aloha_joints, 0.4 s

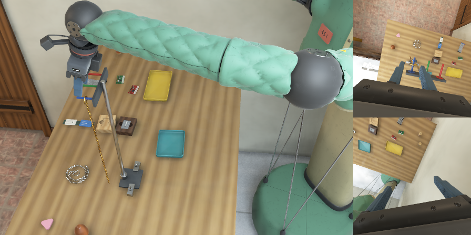R joints 119 -7 70 109 55 100 69, 407 -684 1508, 0 0 -100, 0 -100 0, 110. L joints 113 11 -103 66 -71 77 -161, 957 -93 1363, 21 -15 -97, -56 -83 1, 40. Torso joints 791. Camera 1059 727 2062, -28 -62 -73, -89 45 -3
[1.967, 0.198, -1.804, 1.151, -1.239, 1.344, -2.811, 0.36, 2.072, -0.116, 1.229, 1.906, 0.966, 1.742, 1.209, 1.00, 0.791]

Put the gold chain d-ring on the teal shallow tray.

[1.949, 0.203, -1.808, 1.175, -1.254, 1.323, -2.802, 0.36, 2.072, -0.116, 1.229, 1.906, 0.966, 1.742, 1.209, 1.00, 0.791]
